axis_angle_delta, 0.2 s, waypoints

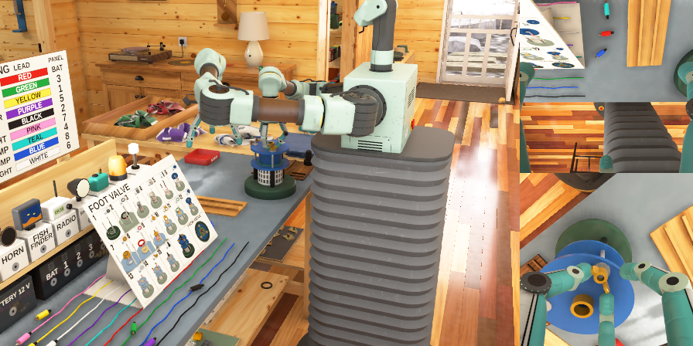R 428 -151 983, 0 0 -100, 90 43 0, 35, tips 0 -26 147, 22 13 146, -22 13 147. L 512 136 1083, 0 0 -100, 48 -88 0, 142, tips 0 88 144, 76 -44 143, -76 -44 143. Base. Camera -229 1597 1601, 35 -86 -36, -93 -37 -1

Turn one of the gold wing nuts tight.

right position: 0.0 0.1 0.1; rotation: 0.00 0.01 1.00 6.5; gripper: 3.9; thumb: 0.0 -0.3 0.0; index: 0.3 0.2 0.0; middle: -0.3 0.1 0.0
left position: 0.0 0.0 0.0; index: 0.0 0.0 0.0; middle: 0.0 0.0 0.0
base: 0.0 0.0 0.0
